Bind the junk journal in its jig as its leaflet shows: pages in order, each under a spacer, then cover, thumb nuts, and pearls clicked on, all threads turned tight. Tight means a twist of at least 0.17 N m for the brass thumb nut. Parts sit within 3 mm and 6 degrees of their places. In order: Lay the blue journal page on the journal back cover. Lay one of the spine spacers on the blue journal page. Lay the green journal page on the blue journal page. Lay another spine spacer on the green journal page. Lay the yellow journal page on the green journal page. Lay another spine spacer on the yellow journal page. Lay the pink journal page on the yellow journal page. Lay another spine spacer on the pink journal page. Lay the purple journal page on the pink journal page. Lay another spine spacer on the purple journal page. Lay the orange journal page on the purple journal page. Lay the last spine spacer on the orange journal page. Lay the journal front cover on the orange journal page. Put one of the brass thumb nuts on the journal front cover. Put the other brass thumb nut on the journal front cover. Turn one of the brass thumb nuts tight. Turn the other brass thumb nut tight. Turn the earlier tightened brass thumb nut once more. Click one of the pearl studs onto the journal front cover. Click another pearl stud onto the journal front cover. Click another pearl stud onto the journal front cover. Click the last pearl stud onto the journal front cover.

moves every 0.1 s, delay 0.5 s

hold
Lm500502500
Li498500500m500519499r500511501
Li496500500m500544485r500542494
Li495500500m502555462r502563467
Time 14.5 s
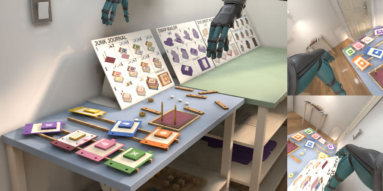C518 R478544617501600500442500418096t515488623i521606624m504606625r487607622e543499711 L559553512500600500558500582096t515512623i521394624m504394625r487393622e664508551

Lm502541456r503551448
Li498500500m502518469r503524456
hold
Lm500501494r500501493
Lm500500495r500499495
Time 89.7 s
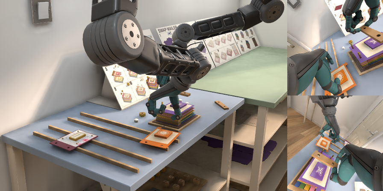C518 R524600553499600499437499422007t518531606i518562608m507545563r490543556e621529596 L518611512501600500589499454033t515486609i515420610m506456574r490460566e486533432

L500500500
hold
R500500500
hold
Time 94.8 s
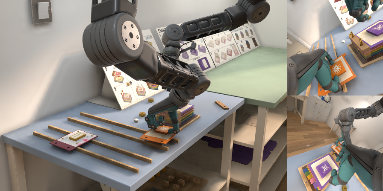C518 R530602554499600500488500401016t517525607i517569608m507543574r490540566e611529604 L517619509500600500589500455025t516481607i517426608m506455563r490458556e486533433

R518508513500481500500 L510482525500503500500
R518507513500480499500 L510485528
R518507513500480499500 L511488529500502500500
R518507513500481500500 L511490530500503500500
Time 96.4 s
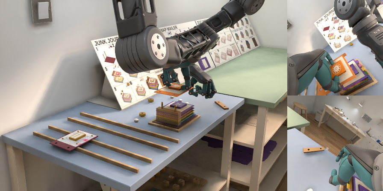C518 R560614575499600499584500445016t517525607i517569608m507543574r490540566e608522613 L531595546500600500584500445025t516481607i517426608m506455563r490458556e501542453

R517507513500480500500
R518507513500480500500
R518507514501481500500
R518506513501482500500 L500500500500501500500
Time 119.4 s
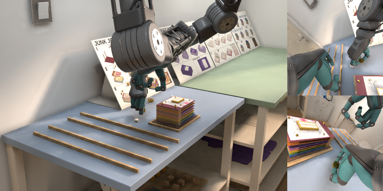C518 R501622559500600500490500400009t518529606i518563608m507544563r490542556e579537597 L505592531501600500600499493021t517479606i517428608m506456574r490460566e499538442

R516482484
R516482485
R515483485 L500500500
R515485484
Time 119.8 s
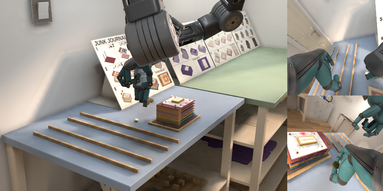C518 R505613555500600500490500401009t518529606i518563608m507544563r490542556e586536600 L495587523501600500599499514021t517479606i517428608m506456574r490460566e507532435

R516489483
R513497487
R508505492
R503507496
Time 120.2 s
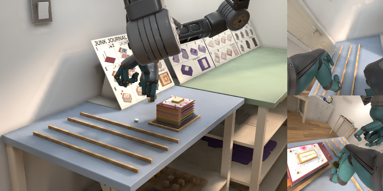C518 R511606548500600500490500400009t518529606i518563608m507544563r490542556e592535601 L494587522500600500599500517021t517479606i517428608m506456574r490460566e507532435

R501506498
hold
hold
hold
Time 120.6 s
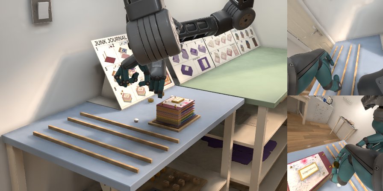C518 R517602542500600500490500400009t518529606i518563608m507544563r490542556e597535600 L494587522500600500599500516021t517479606i517428608m506456574r490460566e507532435

R500503501
R500505501
R500505501
R500503500
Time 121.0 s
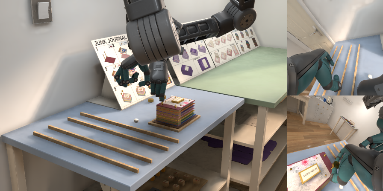C518 R518604541500600500490500400009t518529606i518563608m507544563r490542556e597535599 L494587522500600500599500516021t517479606i517428608m506456574r490460566e507532435

R500503500
R500503500
R500503500
R500503500
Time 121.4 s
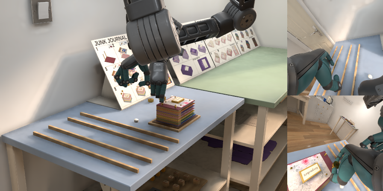C518 R518605541500600500490500400009t518529606i518563608m507544563r490542556e597535599 L494587522500600500599500516021t517479606i517428608m506456574r490460566e507532435

hold
hold
hold
R500501500
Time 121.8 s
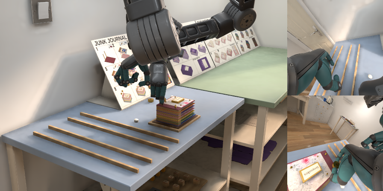C518 R518607542500600500490500400009t518529606i518563608m507544563r490542556e597536599 L494587522500600500599500516021t517479606i517428608m506456574r490460566e507532435

hold
R500503500
R500503500
hold
R500501500
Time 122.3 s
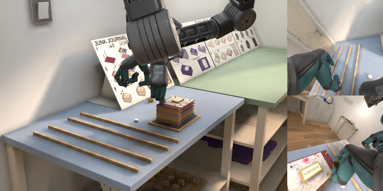C518 R518607541500600499490500400009t518529606i518563608m507544563r490542556e597536599 L494587522500600500599500516021t517479606i517428608m506456574r490460566e507532435

Rt501502499m500501500r500501500
hold
Ri500495498
Rt500501500i500498500m500499500
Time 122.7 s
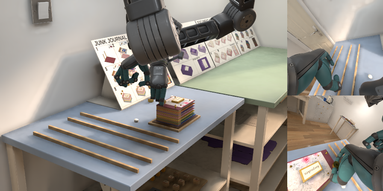C518 R518608541500600499490499400009t518529606i518563608m507544563r490542556e597536598 L494587522500600500599500516021t517479606i517428608m506456574r490460566e507532435

Rt499499500i500501500m500499500r500499500
Rt499497500i500503500
Rt499495500i500505500
Rt499492501i499508500m500499505r500498504
Rt499495500i499506500m500499506r500499505
Rt500498500m500500506r500499505
R500499500i500500499m500500506r500499506
R500495500m499500505r500499505
R500490501r500500504
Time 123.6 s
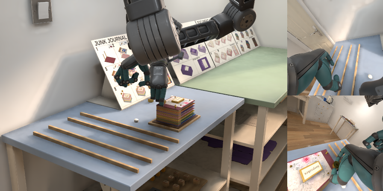C518 R518609541500600500490500400014t517526606i518566608m507544563r490542556e596536598 L494587522500600500599500516021t517479606i517428608m506456574r490460566e507532435

R499483503m500500502
R498479508500502500500
R496487522500506500500
R495501536500509500500
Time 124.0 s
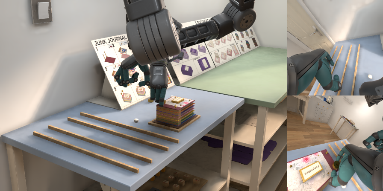C518 R518609541500600499490500400021t517522607i517572608m507544570r490541562e596536598 L494587522500600500599500516021t517479606i517428608m506456574r490460566e507532435

R494512546500511500500
R493517548500512500500
R493519549500513500500
R493520549500513500500
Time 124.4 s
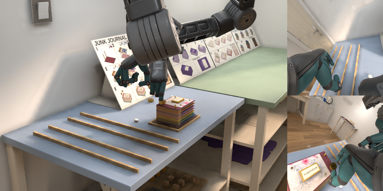C518 R518602543500600500489500401020t517522607i517572607m506543574r490541566e597535600 L494587522500600500599500516021t517479606i517428608m506456574r490460566e507532435

R493520549500512500500
R492520548500512501500
R492520548500512501500
R493520547500512500500
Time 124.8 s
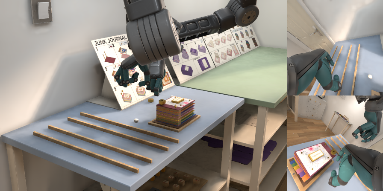C518 R515605560500600499475500403020t517522607i517572607m506543574r490541566e601531604 L494587522500600500599500516021t517479606i517428608m506456574r490460566e507532435

R494517542501511500500
R495514534501509500500
R497510523501506500500
R497506515500504500500
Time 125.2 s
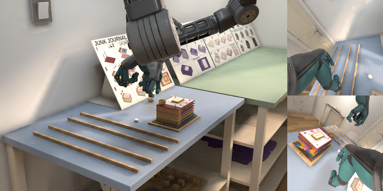C518 R513614580500600499458499409020t517522607i517572607m506543574r490541566e601530606 L494587522500600500599500516021t517479606i517428608m506456574r490460566e507532435

R499503508
hold
hold
hold
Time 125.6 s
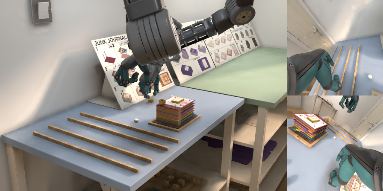C518 R510621597500600499445499417020t517522607i517572607m506543574r490541566e598531606 L494587522500600500599500516021t517479606i517428608m506456574r490460566e507532435

R500505499
R500511499501500500500
R500512499
R499509500
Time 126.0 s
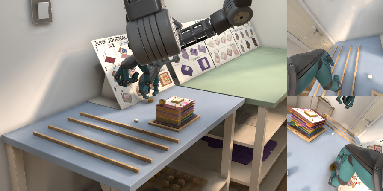C518 R510623601500600499442499419020t517522607i517572607m506543574r490541566e597531606 L494587522500600500599500516021t517479606i517428608m506456574r490460566e507532435

R499506500
R500504500
hold
hold
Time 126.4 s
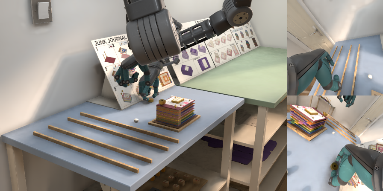C518 R510625601500600500442500419020t517522607i517572607m506543574r490541566e596532605 L494587522500600500599500516021t517479606i517428608m506456574r490460566e507532435

hold
Rt500505500i500496501
hold
Ri500495500
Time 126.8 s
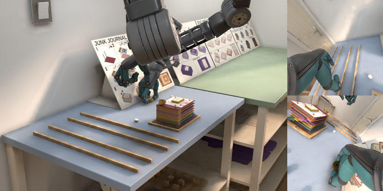C518 R510628601500600500442500419020t517522607i517572607m506543574r490541566e594533604 L494587522500600500599500516021t517479606i517428608m506456574r490460566e507532435

Ri501495500
Rt501501500i501495500
Rt501502500i501495500
Rt501503500i500500499
Rt500501499i500498499
Rt499503498i500496498m500500497r500500497
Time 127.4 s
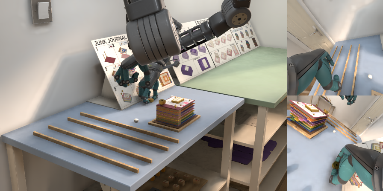C518 R510628601500600500442500419014t517526607i517568608m506543574r490541566e594533604 L494587522500600500599500516021t517479606i517428608m506456574r490460566e507532435

Ri501495498
R500498500t500504498i501494498m500500497r500500497
R500495500m500500497r500500497
R500488500m500500497
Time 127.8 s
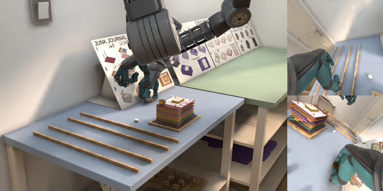C518 R510628601500600500442500419011t518527607i518564608m506543574r490541566e594533604 L494587522500600500599500516021t517479606i517428608m506456574r490460566e507532435

R500480499m500500497r500500497
R503472492500502500500t500503499m500500497r500500497
R506469479500505500500
R511473465500508500500m500500497r500501497
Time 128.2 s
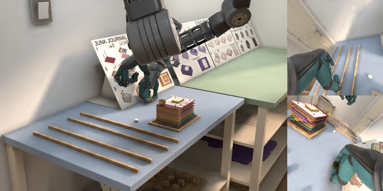C518 R510627601500600500442500419009t517529606i518563608m507543571r490541563e595533604 L494587522500600500599500516021t517479606i517428608m506456574r490460566e507532435

R514479454499510500500
R516484448499511500500
R517486447499512500500m500501498r500501499
R516486446500512500500
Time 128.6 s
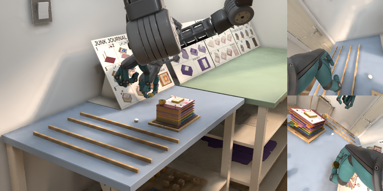C518 R510620600500600500441500419009t517529606i518563608m507543567r490541559e599530606 L494587522500600500599500516021t517479606i517428608m506456574r490460566e507532435

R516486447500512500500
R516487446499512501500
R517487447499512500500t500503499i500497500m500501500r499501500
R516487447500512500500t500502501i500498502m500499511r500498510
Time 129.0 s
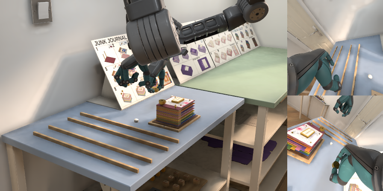C518 R515611583500600500431500428009t517529607i518563608m507543565r490542556e612528604 L494587522500600500599500516021t517479606i517428608m506456574r490460566e507532435

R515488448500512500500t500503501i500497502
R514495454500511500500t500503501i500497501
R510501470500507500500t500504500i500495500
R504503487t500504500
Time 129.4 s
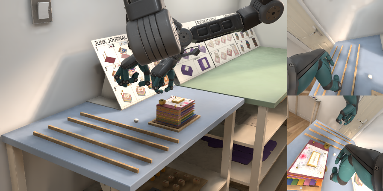C518 R521605561500600499420499440004t517532605i519558606m507544563r490542556e623529595 L494587522500600500599500516021t517479606i517428608m506456574r490460566e507532435

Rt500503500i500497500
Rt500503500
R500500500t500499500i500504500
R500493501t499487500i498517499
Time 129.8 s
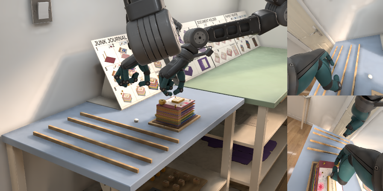C518 R528601540500600499411499455000t517535606i519555608m507543573r490540565e632530578 L494587522500600500599500516021t517479606i517428608m506456574r490460566e507532435

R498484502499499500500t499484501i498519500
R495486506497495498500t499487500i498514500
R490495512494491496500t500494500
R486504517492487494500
